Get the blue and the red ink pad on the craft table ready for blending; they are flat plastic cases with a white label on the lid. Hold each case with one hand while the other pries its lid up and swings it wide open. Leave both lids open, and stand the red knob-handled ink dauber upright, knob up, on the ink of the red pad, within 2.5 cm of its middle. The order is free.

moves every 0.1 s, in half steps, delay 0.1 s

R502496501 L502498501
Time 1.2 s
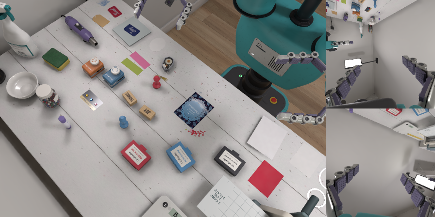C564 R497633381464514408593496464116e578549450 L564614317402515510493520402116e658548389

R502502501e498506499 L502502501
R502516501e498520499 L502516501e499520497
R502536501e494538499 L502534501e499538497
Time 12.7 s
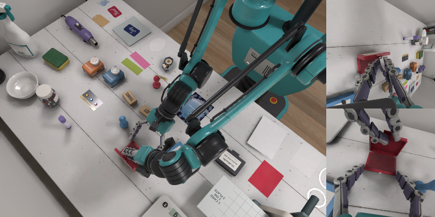C564 R485722315450571450429500570094e552601395 L476704303444576532433435537019e592621342

L471524478508468518500
L470534475508468518500
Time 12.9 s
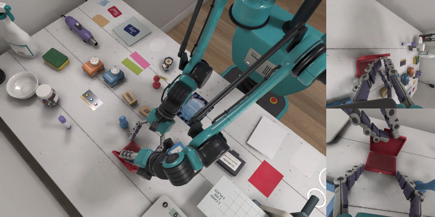C564 R485722315450571450429500570094e552601395 L474705301438573529434431530019e592621341

L472542476506474514500
L476548481
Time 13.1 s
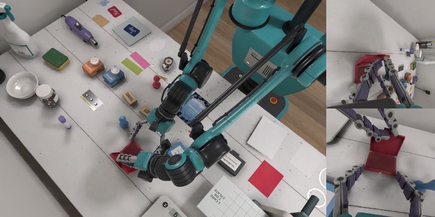C564 R486721315451571450428500570094e552601395 L471708298432569524435427523019e592624341

L485542485
L491532491
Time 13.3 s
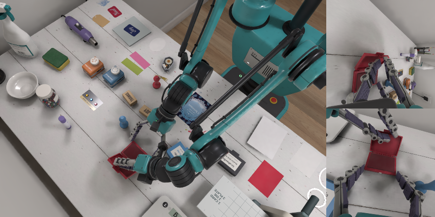C564 R486722315451571449428500569094e552601395 L469713297429567522436426519019e591628340

hold
R502496501500500500512 L501500498
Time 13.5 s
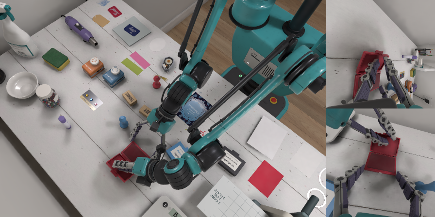C564 R486722315451571449428500569094e552601395 L468715296429567522436426519020e590630340

L510478498
L515460497
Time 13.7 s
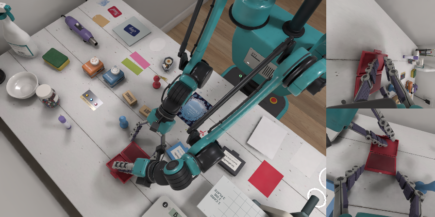C564 R486722315451571449428500569095e552601395 L468716296429567522436426519020e590630340

L515460497
hold
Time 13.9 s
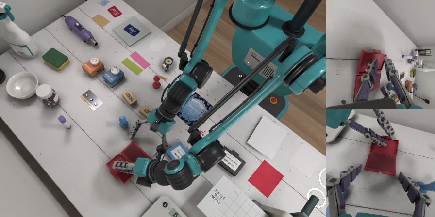C564 R486721315451571449428500569106e552601395 L469712295429567522436426519020e591626340

hold
hold
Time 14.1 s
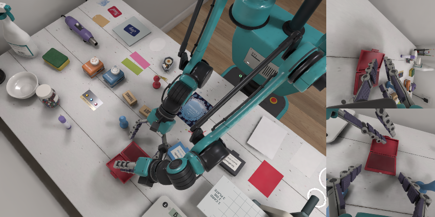C564 R486721315451571449428500569106e552601395 L470711295429567522436426519020e592625340

hold
hold
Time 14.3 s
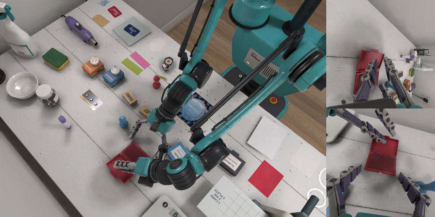C564 R486721315451571449428500569106e552601395 L470710295429567522436426519020e592625340

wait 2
L522486489
L543476475
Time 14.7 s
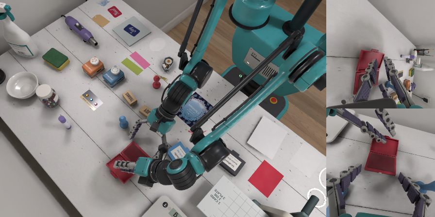C564 R486722315451571449428500569106e552601395 L470710295429567522436426519020e592625340

L574464463500502500500
R504494500 L598458457
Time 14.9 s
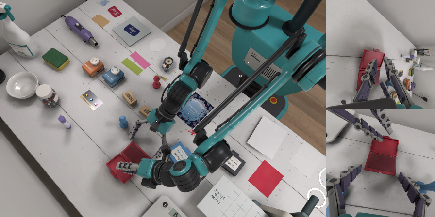C564 R486722315451571449428500569106e552601395 L474709293429567522436426519020e593623339

R513484498506502494500 L614458461501504503500
R522472493511504488510 L623462469
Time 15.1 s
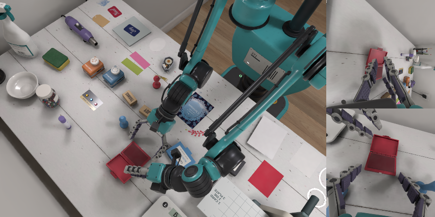C564 R486721315451571449428500569106e552601395 L482705289429567522436426520020e596618338

R532466490519506478500 L629470480
R541466488524508472500 L632476491502504501500
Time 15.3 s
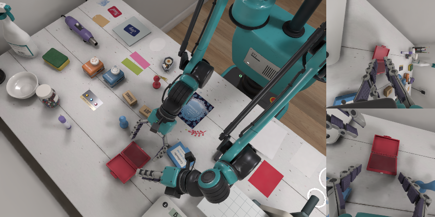C564 R488719314454576454429500570115e554597396 L494702286428566523437425520020e604609336

R546470486526510469500 L632484503
R551476486527510467500 L632490512500504500500
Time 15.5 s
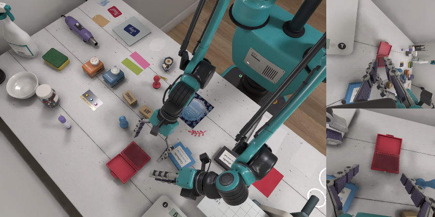C564 R492716313460583461431501572116e557595397 L505701286428566524438424520020e609604336

R554482484527510467500 L630498524500504500500
R557486483527508467500 L628506537500504500500
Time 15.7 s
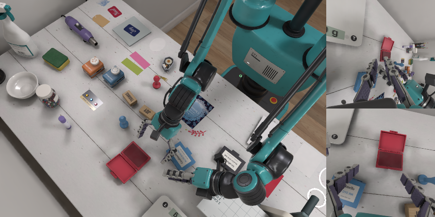C564 R496715311467589469433502574116e559594397 L516701287428565524438424521020e614599336

R558492481527508467500 L619518553502504501500
R560496482530508466500 L610528566502506501500
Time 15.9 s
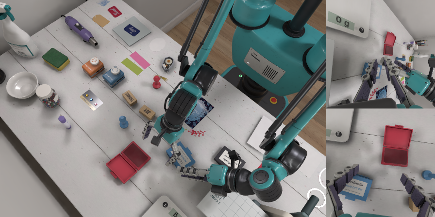C564 R501714310475594476435502576116e559595395 L526702291428565525439424521020e618595336

R559500484530510466500 L591540580
R556504485530510466500 L571548592500504500500
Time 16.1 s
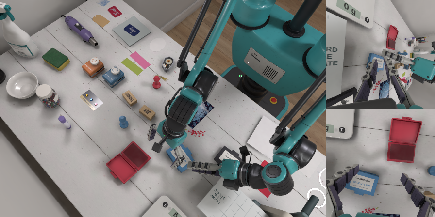C564 R505714308482597483437502577116e560596394 L533704295428564525439424522020e619594336

R553510485528510465500 L544548587500504500500
R549514485527508467500 L521540575
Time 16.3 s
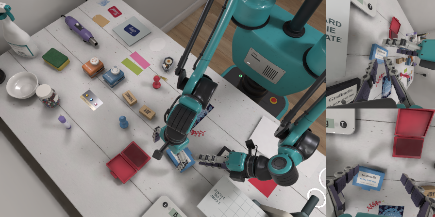C564 R510715307493600494440501580116e559601390 L539709304428564526440423522020e620593337

R542518489522508471500 L507526547
R537520490519506478500 L500512525
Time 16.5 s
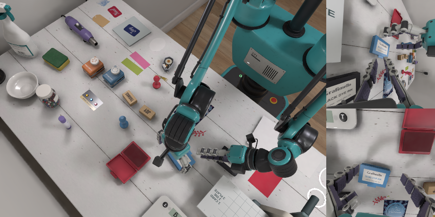C564 R514717305502600501442500581116e558607387 L540712308428564526440423522020e619594337

R525516495510504485500
hold
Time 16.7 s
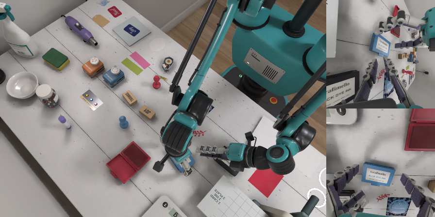C564 R516718305506600505443500582116e558609385 L540713309428564526440423523020e618595337

hold
hold
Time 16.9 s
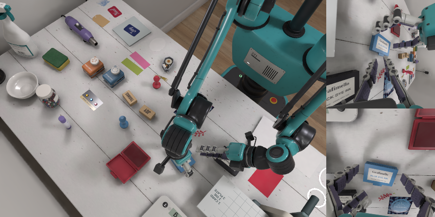C564 R517719304508599506443500582116e557611384 L540713309428564527440423523020e618595337

hold
hold
hold
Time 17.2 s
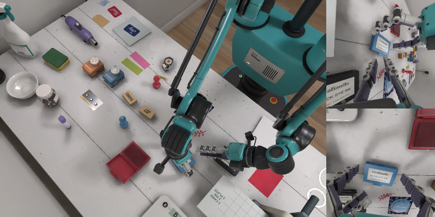C564 R517719304508599506443500582116e557611384 L540713310428564527440423523020e618595337

L501498503
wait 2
R501508503 L494512506
R500518504 L489528508
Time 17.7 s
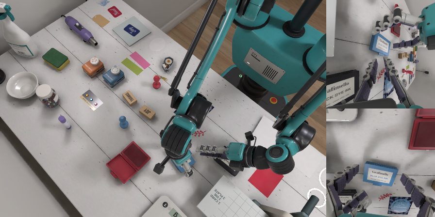C564 R517719304508599506443500582116e557611384 L540713310428564527440423523020e618595337

R500520504 L482536508
L479532509
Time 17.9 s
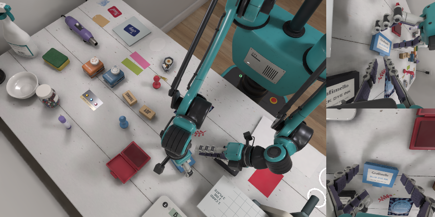C564 R517722305508599506443500582116e557612384 L538717310428564527440423523020e616598335

L478520511
R501496503502500501473 L478510511
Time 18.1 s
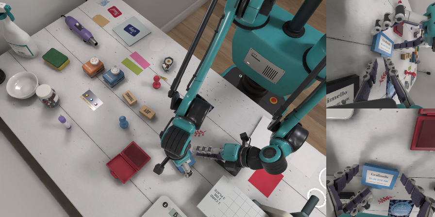C564 R517723305508599506443500582116e557613384 L536719311428564527440423522020e614600335

L478502511
L476500510
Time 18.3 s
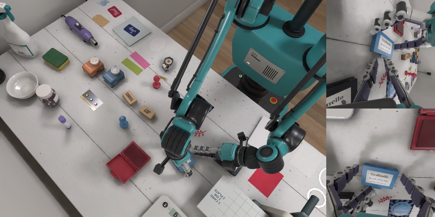C564 R517722305508599506443500582116e557613384 L535719312428564527440423523020e614600335

L479500509
L485498508
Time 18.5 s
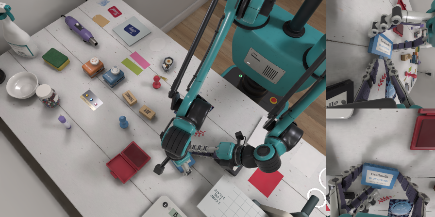C564 R517722305508599507443499582095e557613383 L533720312428564527440423523020e613600335

L490492506
L495484504
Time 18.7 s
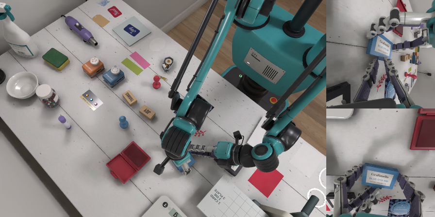C564 R517722305508599507443499582094e557613383 L532719313428564527440423523020e612601336

R502498501498500499494 L496476503
L497468501
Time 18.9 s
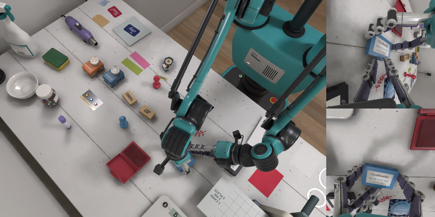C564 R517722305508599507443499582094e557613383 L532719313428564527440424523021e612600336

L493456496
R501500503 L488448493
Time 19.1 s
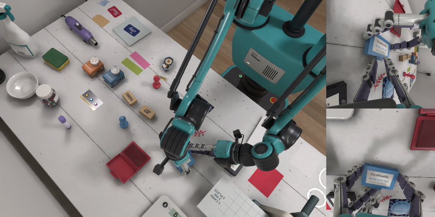C564 R517722305509599507443500582095e556613383 L531716313429565527439424523021e613598338

L483444489
L480450487
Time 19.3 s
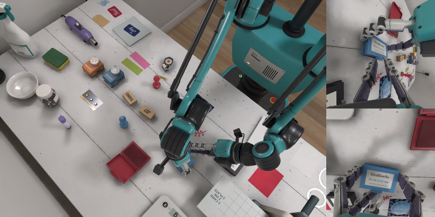C564 R517722305508599506443499582095e557613383 L530711312429565527439424523021e614595340

L482460488
L491474491
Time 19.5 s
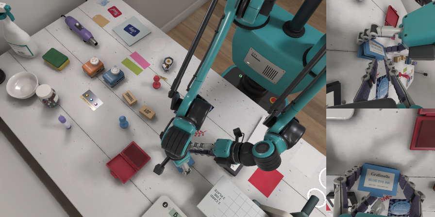C564 R517722305508599507443499582095e557613383 L529709311429565527439424523021e615594340

L528484486
R501500503498500499513 L564490478
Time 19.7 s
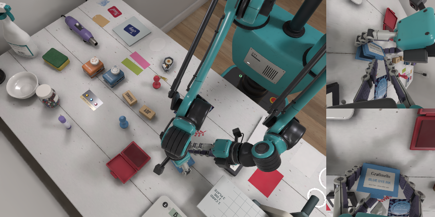C564 R517722305508599507443499582094e557613383 L528707310429565527440424523021e615593341

L578492460497508496500
L570492449497516494500
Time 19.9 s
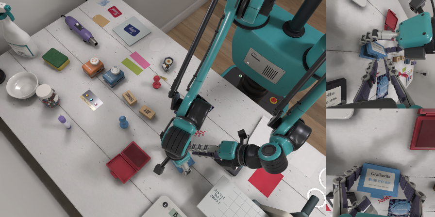C564 R517722305508599506443499582108e557613383 L535706307429565527440424523020e619591340

L555492439495522488500
R501496503499500502500 L548492440495526488500
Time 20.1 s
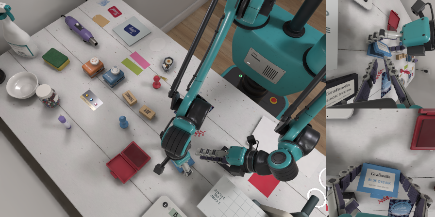C564 R517722305508599506443500582108e557613383 L539706303431566530439425527020e620591339

R506496506491500513500 L534490450493528487500
R515496510481500526500 L521488466491532486500
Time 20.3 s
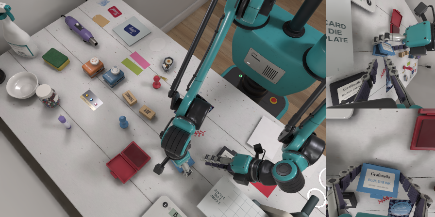C564 R517722305508600506443500582108e557613384 L543706298436569534439428532020e622592337

R521494516475500539500 L509486480490534485500
R523492517473500542500 L502484488490534485500
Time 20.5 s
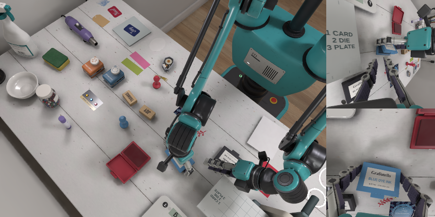C564 R519723306497600498443500582108e561605386 L545705295444573538440432541020e623593335

R522490519470500543500 L498486490488534484500
R521490516470500543500 L496488491487534486500
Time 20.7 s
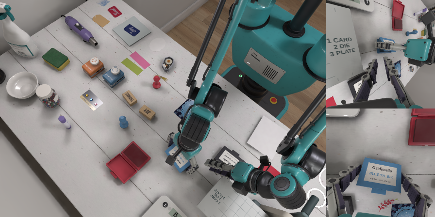C564 R520722307488599492444499583108e563602387 L545704294449576541441434547020e622594335

R520492518470500543500 L495488493487534486500
R523492517470500543500 L496486495486534488500
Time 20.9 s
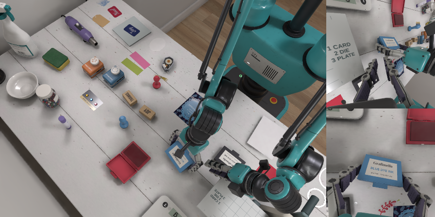C564 R522722308476596484444500583108e566598389 L545703293456579543443439555020e621594335

R523494517470500543500 L494486499486534488500
R523496517472500544500 L493486501485534490500
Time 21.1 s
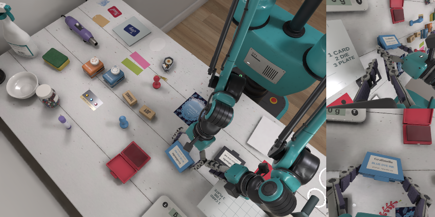C564 R524722309462589474444500583108e572594390 L544702292465583544448444565020e618595336

R523496517472500544500 L489488503485534490500
R521498516474500540500 L491488504484532491500
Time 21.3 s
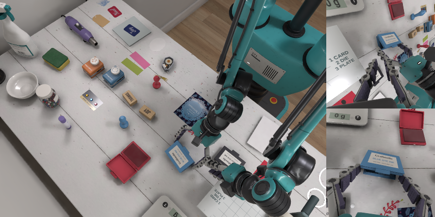C564 R525722311451581467444500583108e574595388 L543701292472585543453448572020e617596337

R514496512479500530500 L493492505489522494500
hold
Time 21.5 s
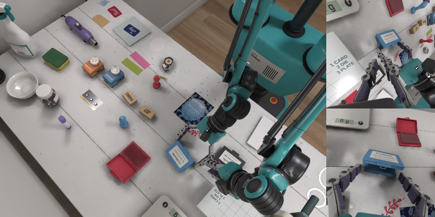C564 R527722312443573462444500583108e577597386 L543701292477588542458452577020e615596337

hold
R501498503 L499496502
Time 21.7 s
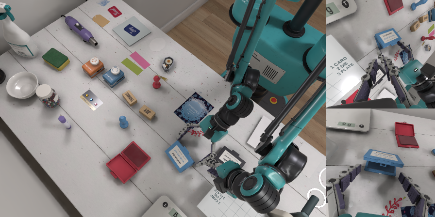C564 R527721312441571460444500583108e577598385 L542701293478588542459453578020e615596338

hold
hold
R501498503500500500483 L479502534498500499500
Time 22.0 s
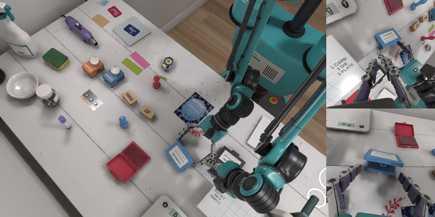C564 R527722312441570460444500583108e577598385 L542701293478588542459453578020e615596338

L459508564
L444518588
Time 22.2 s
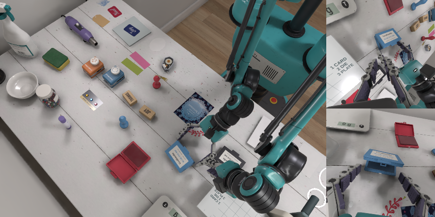C564 R527722312441571460444500583108e577598385 L542701293478588542459453578020e615596338

R498496504499500497500 L441528589
L447540578
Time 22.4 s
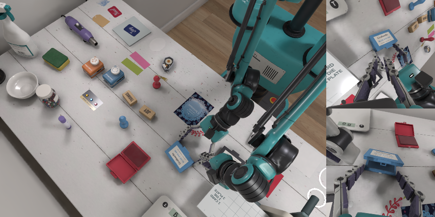C564 R527722312441571460444500583094e577598385 L537702300478588541459453578020e612595341

L453544563
R501498503500500500495 L456520535
